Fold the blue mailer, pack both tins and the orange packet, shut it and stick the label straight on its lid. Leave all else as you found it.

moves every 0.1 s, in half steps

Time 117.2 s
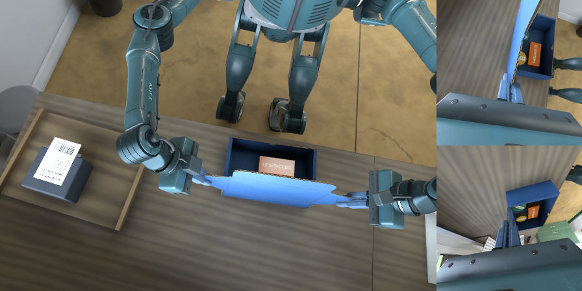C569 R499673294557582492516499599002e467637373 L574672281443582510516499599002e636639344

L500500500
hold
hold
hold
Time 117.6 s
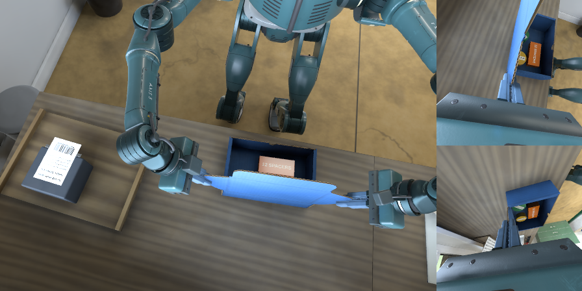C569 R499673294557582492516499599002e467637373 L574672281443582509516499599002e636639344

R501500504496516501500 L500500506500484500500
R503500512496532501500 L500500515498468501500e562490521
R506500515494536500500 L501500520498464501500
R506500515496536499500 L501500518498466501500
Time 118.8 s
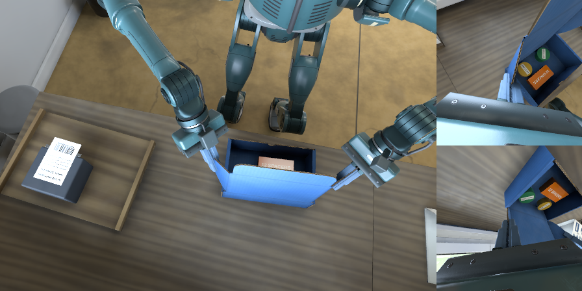C569 R504673302533579448581504558002e445628393 L572673291453579461441505581002e659632356

R513500509495536497500 L492502515499466502500
R513500509495536497500 L491502513501466502500
R514500507496536499500 L489502511501464502500
R514500505496536499500 L491504511499464502500
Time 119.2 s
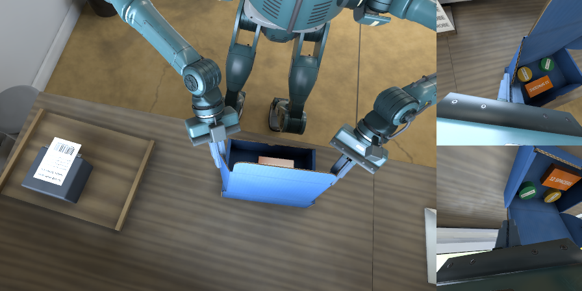C569 R507674304518577439594504533002e447623394 L570673294464577448421504561002e658628356

R514500505495534497500 L488504509499464504500
R513502503495534497500 L488502508499464504500e470478489
R515502502497536497500e530478481 L488502508501464502500e465478487
R515500502497536497500 L488502508499464504500e463486485
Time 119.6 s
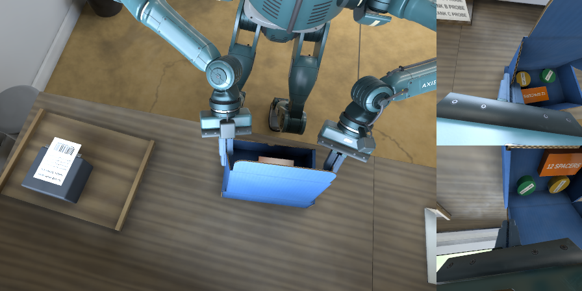C569 R510674305503575434600502507002e452619391 L567673295477575438407503537002e652624353

R515500502495536497500 L488504508499464504500
R513502501495536497500 L487504506499466504500
R513502501493532498500 L487504506495470505500
R511506503487526499500 L492508508489476505500
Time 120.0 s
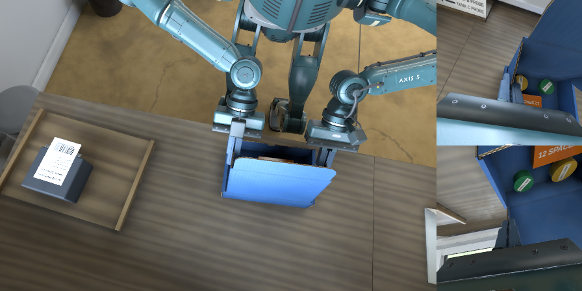C569 R513674305487572432598499481002e459616385 L565674297491572431401499513002e643623350

R507512511478514502500 L497514513479486506500
R503518518469504506500 L501518518471496506500
R503522518467500507500 L503522518466500505500e498516494
R502524516467500507500e506520484 L503524518467500507500e494520491
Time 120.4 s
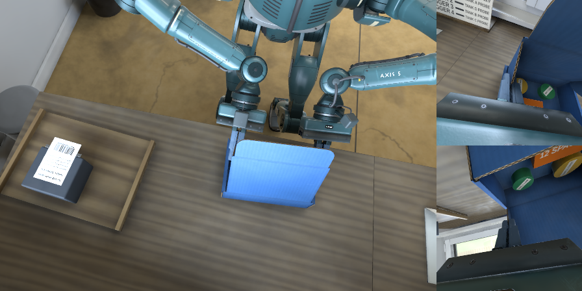C569 R514678309483553417597497478002e460619383 L565678300491553416400498509002e642625349

R502524514467500507500e511524480 L502524516467500507500
R501524512467502507500 L502524514467500507500
R503524510469502508500e524526473 L501524512469500506500
R504524507473500507500e566482468 L501522510472500505500
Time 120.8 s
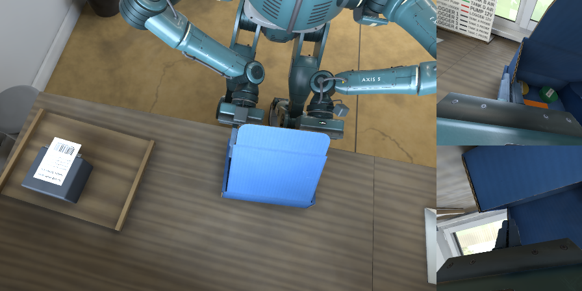C569 R514683311481531407598495479002e463625379 L565682303490531406401497510002e638633345

R501516504481500505500e588444474 L500518508481502505500
R500506500493502504500e561458488 L499510504493502504500
hold
hold
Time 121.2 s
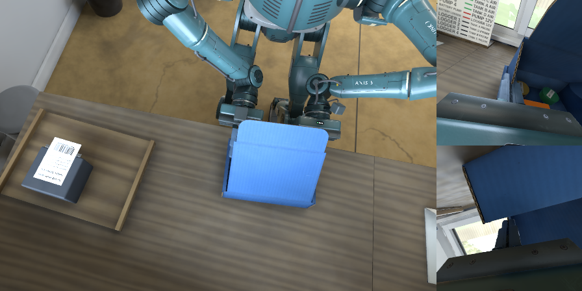C569 R514685312481522404598494479002e474618375 L566684303490522403401496509002e636636344

L499502502
L500500500500500500500
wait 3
L500500500500500500500
hold
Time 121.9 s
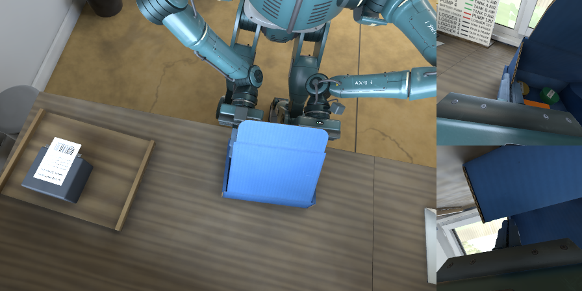C569 R514685312481522404598494479002e474618375 L566684303490522403400497509002e635636344

hold
hold
L500500500500500500510
L500500500500500500507
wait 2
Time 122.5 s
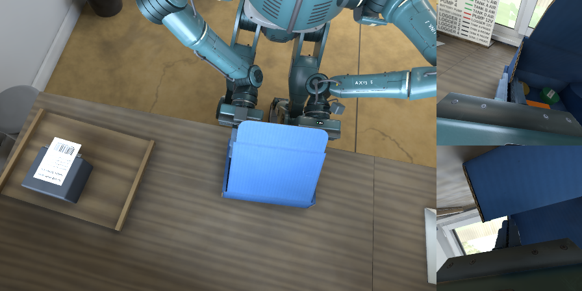C569 R514685312481523404598494479002e474618376 L566684303491522403400497509009e635636344

L500502500501500502510
hold
R499500498
hold
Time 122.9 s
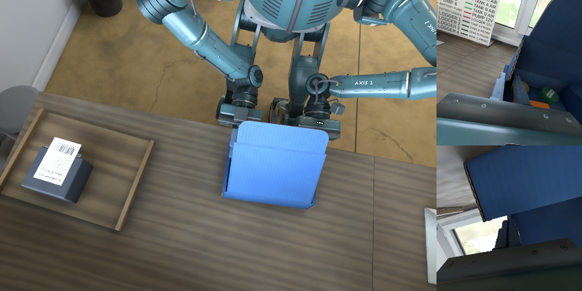C569 R514685312481523404598495479002e474618376 L566684303490522403400496509019e636636344

L500498508502502499500
L504498545512502497500
L510498574521502492503e505484505
L513504571526502491500e508478506
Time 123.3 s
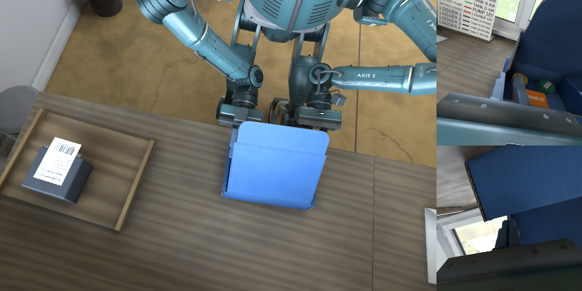C569 R514685312481523405598495479002e474618376 L566684312489531405401498510019e637634344

L514504552530504490507
L519490530529510484500
L523474510525514479504
L527464499520516476500
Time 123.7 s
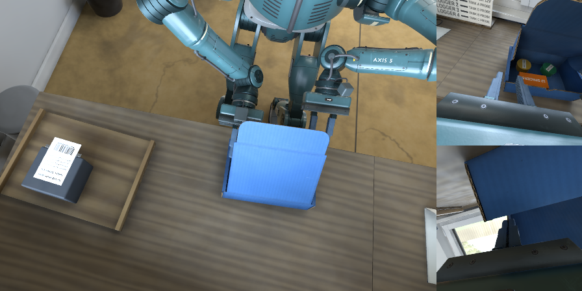C569 R514685312481523405598495479002e474618375 L570682320488551415402507517030e645627349

L527460493518518474504
L527458493520518474500
L527458493520518476503
L526458491518518474500e533468539
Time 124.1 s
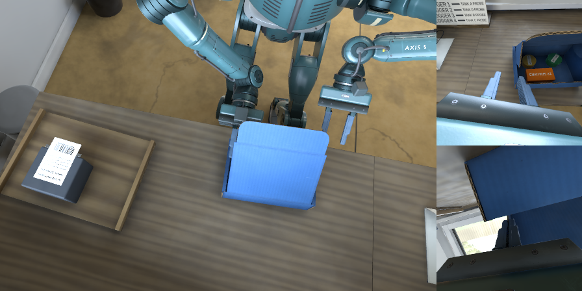C569 R514685312481523405598495479002e474618375 L576672319488565425408521533037e656620358

L526460491518518474504e522470534
L520462490518518474500
L515464486518520476505
L505470482519524480500
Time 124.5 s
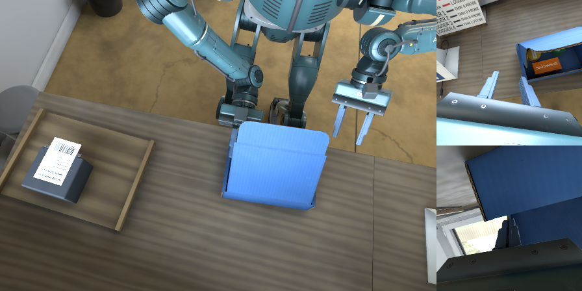C569 R514685312481523405598495479002e474618376 L581664316492577436419532549046e659614363

L498472478518526483505
L493474475519526485500
L489476474519526485505
L489476474518528483500
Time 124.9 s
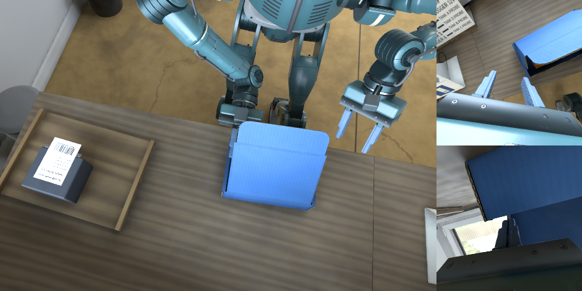C569 R514685312481523405598495479002e474618376 L580658311490586451435532569056e656613362

L491476474516528483505
L491476474517528485500
L489478474519526485505
L489476474519526485500
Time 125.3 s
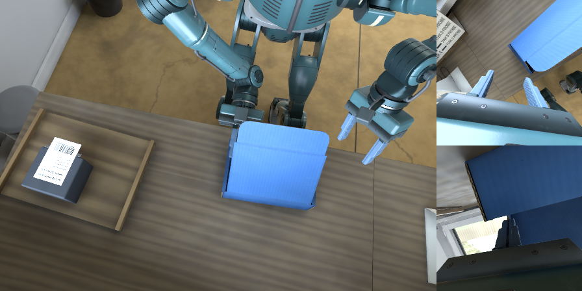C569 R514685312481523405598495479002e474618376 L577652306492593465455528585066e648611358

L487478475517528485505e448488483
L477482477517528485500
L462486483517528485500
L442498493514530490500
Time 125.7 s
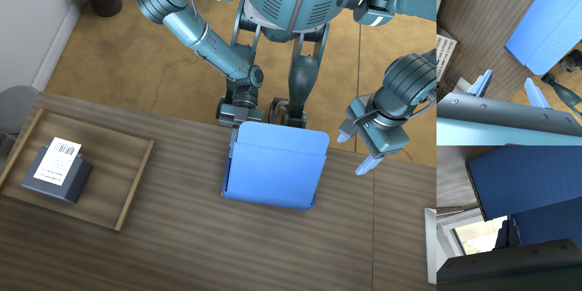C569 R514685312481523405598495479002e474618376 L572648301497598480478519596071e634610353

L423508500511532493504
L410512504511534493500
L409514508511532493500e407508492
L427518514507526496500
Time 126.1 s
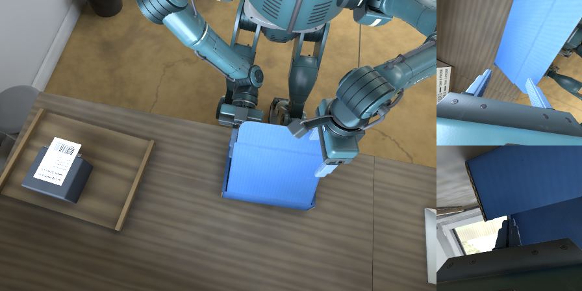C569 R514685312481523405598495479002e474618376 L553650302499599489503511599075e614612350

L449520520506518498500
L476522527504510499500
L496526530504502499500
L505532526506500500500
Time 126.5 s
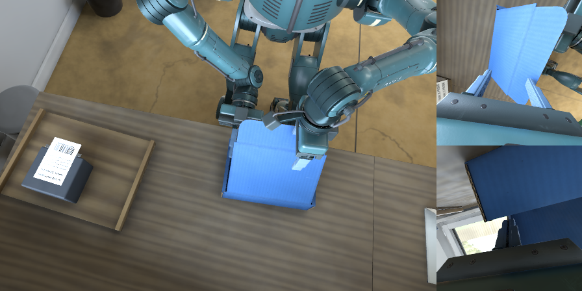C569 R514685312481522404598495479002e474618375 L547655307499600493512507599074e611614349

L504540522510500499500
L502546514510500499500
L500548508510500499500e500518492
L500548500512500499500
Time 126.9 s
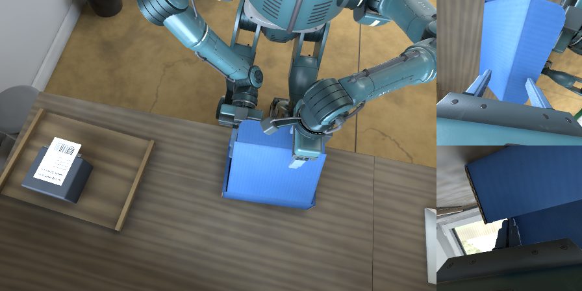C569 R514685312481521404598495479002e475618375 L547662310500600499512501599074e612618347

L500546492512500497484
L499542490510500497500
L500534492506500498470
L500524492498498501500
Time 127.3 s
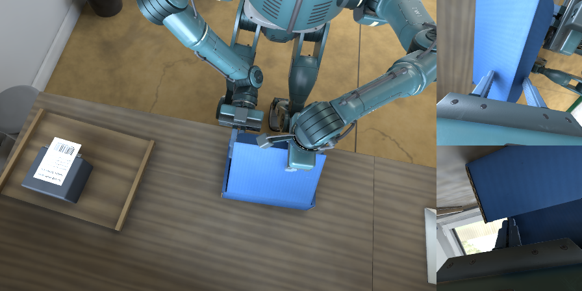C569 R514685312481522404598495479002e474618375 L547670309501600508513492599057e609623345

L499518490492498500500
hold
hold
hold
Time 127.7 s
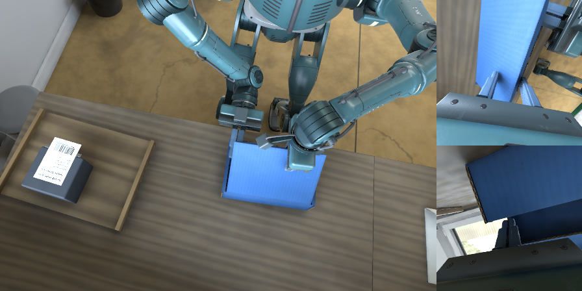C569 R514685312481522404598495479002e474618375 L547671307500600504512496599045e610622345

L502516499498500501495
L501516498494500502490
L501516496494500500500
L500516500496500499500
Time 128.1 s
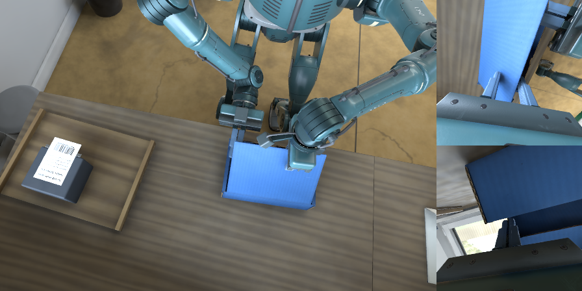C569 R514685312481522404598495479002e474618375 L547671307500600499512501599037e611622345

L501516502498500501490
hold
L502514506504500499506
hold
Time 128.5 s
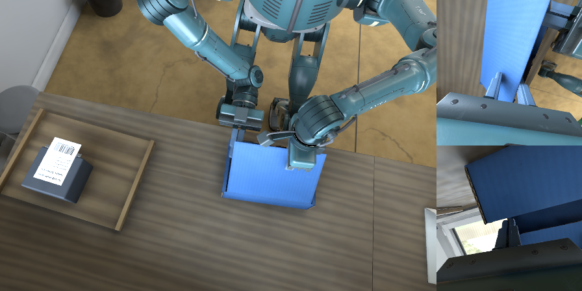C569 R514685312481522404598495479002e474618375 L547671306499600497512503599034e612621345

hold
R500500500500500500500 L500500500500500500500
hold
hold
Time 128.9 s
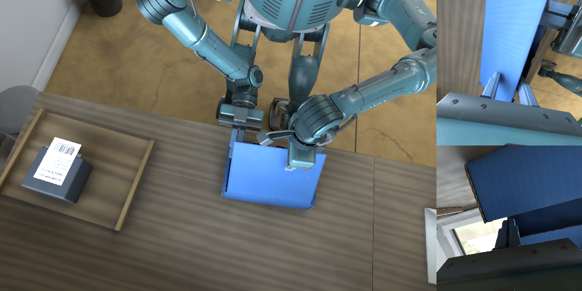C569 R514685312481522404598494479002e474618376 L547671307499600497512503599038e612621345

hold
hold
L502508499502500499500
L502514499504498499500
L502516499
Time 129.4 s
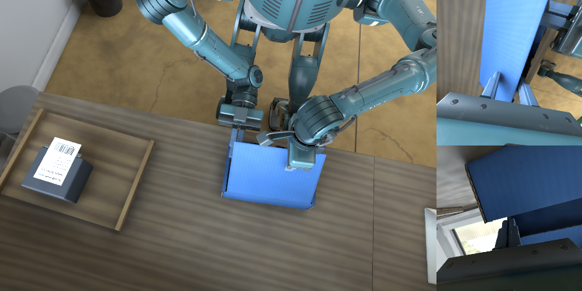C569 R514685312481522404598494479002e474618375 L547672307499600498512502599039e612622345

hold
hold
R501498498501500502510 L502512499
R501498498500500500516
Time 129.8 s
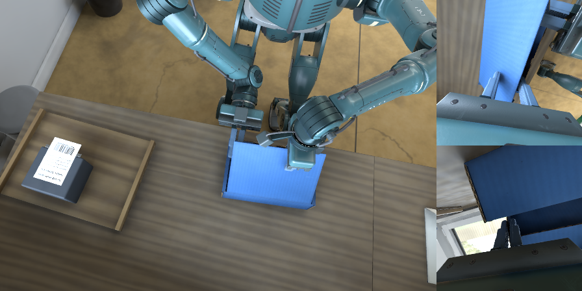C569 R514685312481522404598495480010e474618375 L547672307499600498512502599038e612622345

L502508499
R500504506502500501506
R502506537513496503500 L501504498
R503508565524490504500e480466526
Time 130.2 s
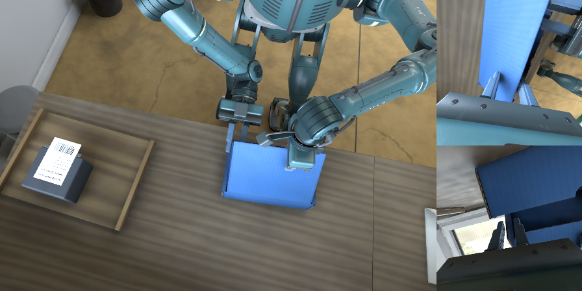C569 R515685318483528405598497482021e473617377 L547672307499600498512502599038e612622345

R502508568532490504500e470466535 L499502498500500500500
R498506552534492503500e450484538 L500502500496500501500
R487494528533490508500e435494549 L502514508484500502500
R475480509531486514495e431494558 L504526515472498503500
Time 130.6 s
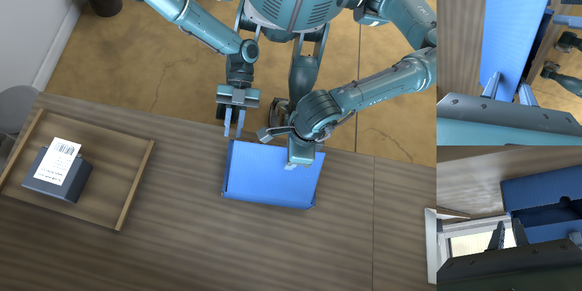C569 R514685327488547413599504488021e463612385 L547673307499600493512508599038e614621345

R469472500528484519500e437496559 L505534519466498505500
R466470497526484520492e445498556 L505536519464500506500
R466470497526484518500e453502550 L505538517464500506500
R466470497528482519500e467494546 L504538515466500505500
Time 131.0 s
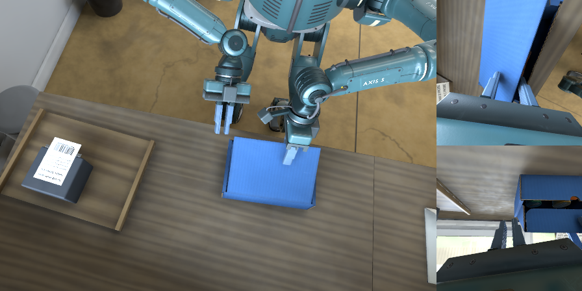C569 R506678327490565424598520505013e450612398 L547681312494592462511539592039e623618347

R464472497528482519500e479488539 L503538512466500505500
R458474499524482520503e476502535 L503536510472500503510
R435486503513484525500e465520539 L505524511498502499500
R411500508500484531505e448542552 L506510513521504494513
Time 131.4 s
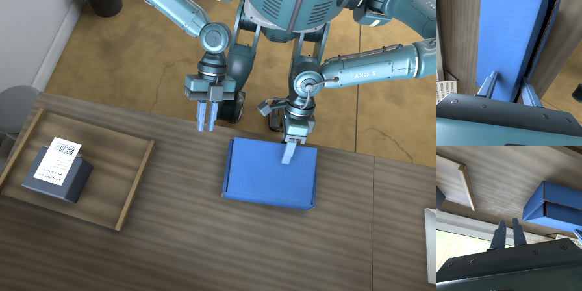C569 R493673327487572432591536521020e444612407 L548686314493587451511549586052e623617347

R399506509494482533500e440562560 L506506513531502494500
R397508509494482533505e442570568 L504506514533500493510
R395506510494484533500e452572573 L502504514532500495500
R395506510494484533504e461572577 L502506516528502497511
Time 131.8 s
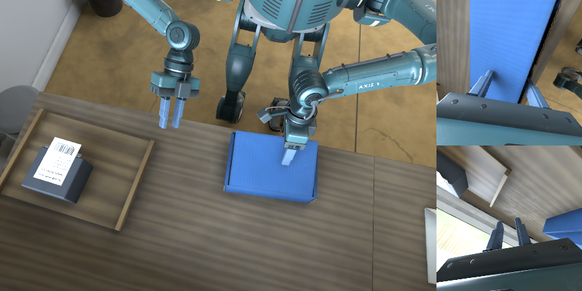C569 R470675329480565427576558530029e432627422 L549687317496596473513528595071e623620346

R395508510494482533500e470566581 L502514516520500497500
R396510507495482535500e479564576 L502522514514500498505
R398516505494484533500 L501526512512500497500
R395520504494484533500 L502524508508500498500
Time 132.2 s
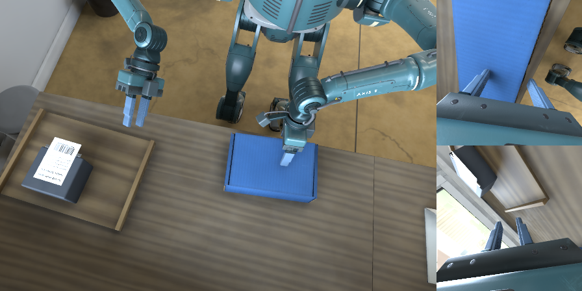C569 R447678331475556421555575536030e426641439 L549691320498598481514519597081e623623345

R397524501494484533500 L502522506
R397526501494484533500 L501518504
R397526501494484531500 L501512504504500499500
R397526501494484531500
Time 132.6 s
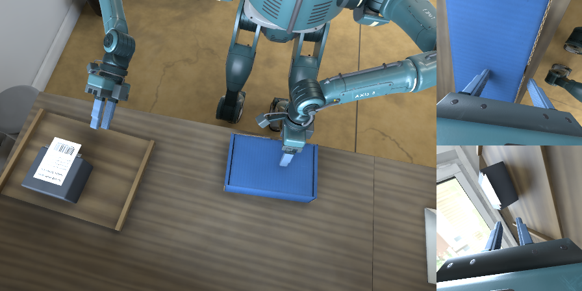C569 R424683331473546415530588538030e427649450 L549692320497598481514519597081e623624345

R399526501496484532500
R405524503496484530500
R442516501496490518500
R482506501
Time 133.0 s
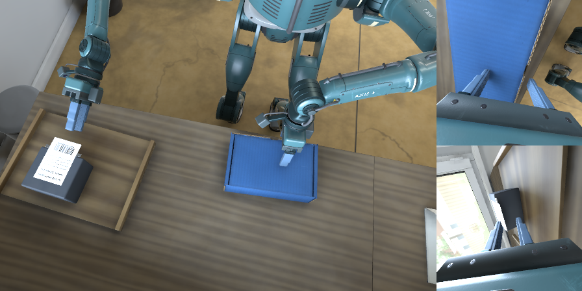C569 R408688331474539412511592537030e427651453 L549692320497598481514519597081e623624345

hold
hold
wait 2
R501500498
R501500496
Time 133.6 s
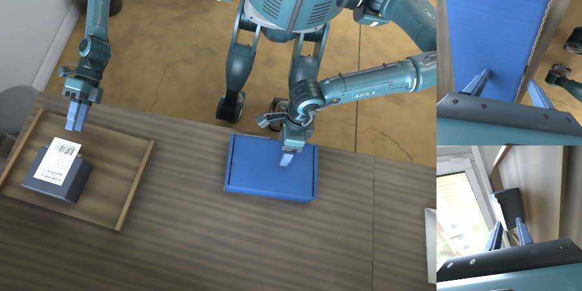C569 R408687331473539412511592537030e427651453 L549692320497598481514519597081e623624345

hold
hold
hold
R496500485
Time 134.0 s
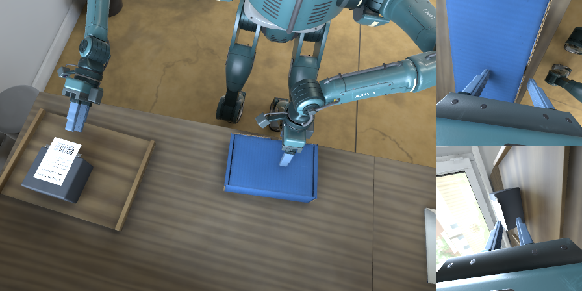C569 R408687331473539412511592537030e427651453 L549692320497598481514519597081e623624345

R492498471501500502497
R489498468
R489500468
R489500468
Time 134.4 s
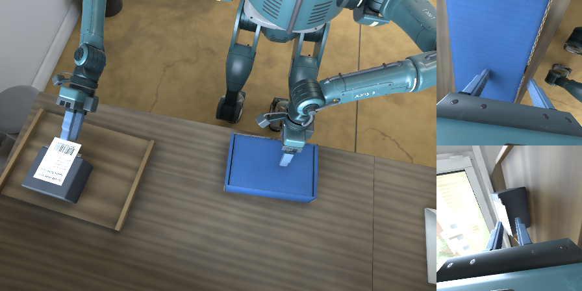C569 R406687323473539412511592537027e426648445 L549692320497598481514519597081e623624345

R490498470500500500486
R495496481e498500484
R498494494500500500482
R500494500
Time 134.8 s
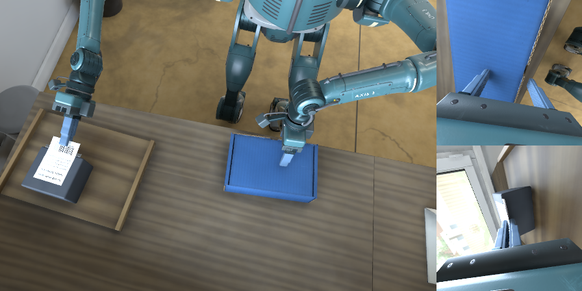C569 R405686320473538412511592537002e426647441 L549692320497598481514519597081e623624345

R500494500
R501504502
hold
hold
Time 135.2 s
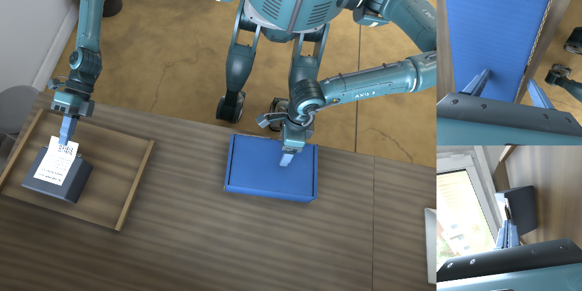C569 R405685320473538412511592537000e426647441 L549692320497598481514519597081e623624345

R502486501502498499500 L502474501e501484504
R502464501 L507440496504500499486e507470511
R503434503500500500500 L516436483503500503500e523478510
R507422502 L530462473504500507479e537496507
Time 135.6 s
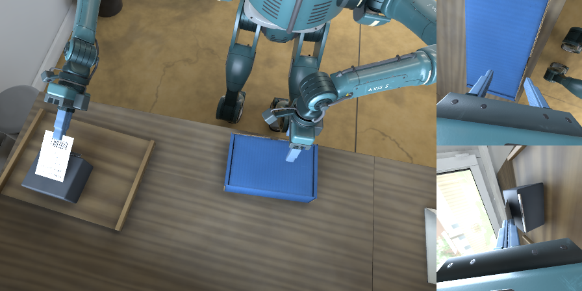C569 R405674320473539412511592537000e426646443 L552682318496598483514517598063e625620346

R528430497 L538480463505502509500
R551450498500498500500 L541486462503502510482
R578470497500496500500 L541488462502500508500
R595486497500496500500 L541488462502500508482
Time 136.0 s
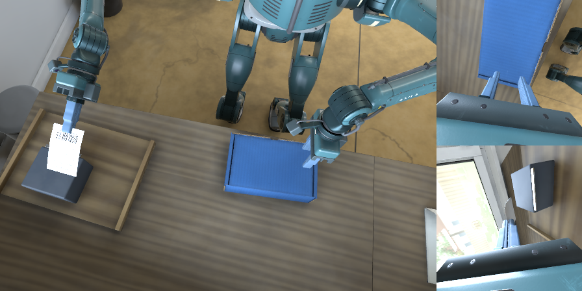C569 R416665320475539411510592538000e426645444 L560679310490598485513516598040e635622347

R602494495500496500500 L541486460503500510500
R605494496500496500500 L541486462501502510482
R605494496500496500500 L541488462500502508500e529506509
R603498497500496500500 L541488462502500508481e525504508
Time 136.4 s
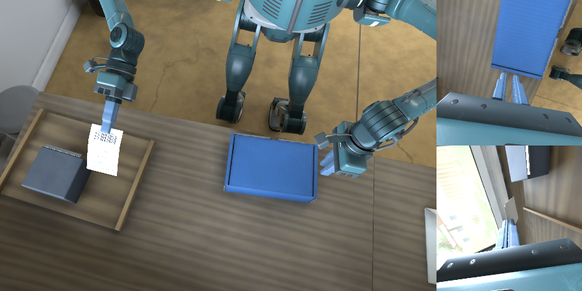C569 R442664319478539411509592538000e426643439 L570676301482597487513516598009e642625349

R602500495500496500500 L541488460502500508500
R603498497500496500500 L538490465502500508500
R603500497500496500500 L525494479
R603500497500496500500
